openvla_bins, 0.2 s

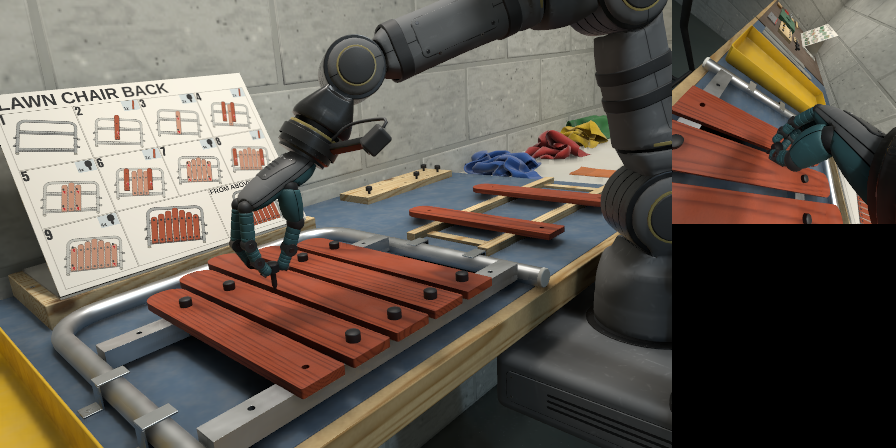R -67 41 568, 6 96 26, -93 15 -33, 8, tips 13 29 104, 20 49 105, 5 49 105. Base. Camera 289, -10 -96 -27

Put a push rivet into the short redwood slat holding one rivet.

137 139 95 128 119 125 0 128 128 128 128 128 128 128 128 128 128 128 128
